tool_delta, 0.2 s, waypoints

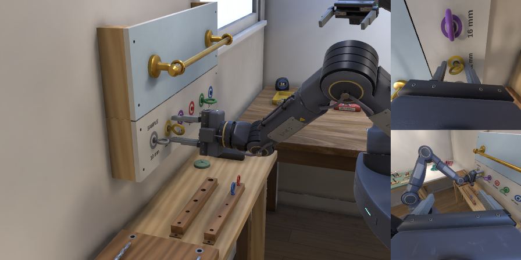R 404 180 1259, -60 35 -72, -76 2 64, 110. L -59 407 1064, -94 0 35, -7 98 -19, 45. Camera 638, -1 36 93, 100 3 0

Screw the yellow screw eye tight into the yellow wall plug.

R500500500500500500500 L500501500500501443500
